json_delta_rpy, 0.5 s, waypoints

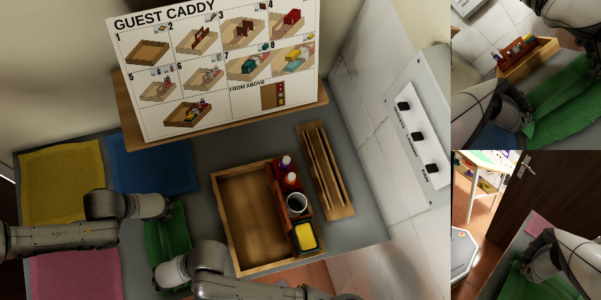R 446 65 883, -1 3 -100, -35 94 3, 1, tips 18 46 132, 24 62 136, 7 63 136, -11 56 132. L 620 130 882, 1 -2 -100, -35 94 -2, 0, tips 18 -48 132, 25 -61 135, 6 -61 135, -12 -56 131. Base. Camera 415 -76 2083, 34 3 -94, 11 -99 1

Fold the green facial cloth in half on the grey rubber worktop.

{"right": {"position": {"x": -3.9, "y": 12.1, "z": -11.3}, "rotation": {"roll": 0.0, "pitch": 0.0, "yaw": 0.5}, "grip": 0.00, "thumb": {"thumb_x": -2.0, "thumb_y": -7.0, "thumb_z": 1.0}, "index": {"index_x": 0.3, "index_y": 1.2, "index_z": -0.9}, "middle": {"middle_x": -1.1, "middle_y": 1.0, "middle_z": -1.0}, "ring": {"ring_x": 0.0, "ring_y": 8.7, "ring_z": 0.1}}, "left": {"position": {"x": -4.7, "y": 14.7, "z": -10.9}, "rotation": {"roll": -0.1, "pitch": 0.1, "yaw": 0.5}, "thumb": {"thumb_x": -2.0, "thumb_y": 8.0, "thumb_z": 2.0}, "index": {"index_x": -1.0, "index_y": -1.1, "index_z": 0.0}, "middle": {"middle_x": 0.2, "middle_y": -3.0, "middle_z": 0.0}, "ring": {"ring_x": 0.0, "ring_y": -7.6, "ring_z": 0.0}}}
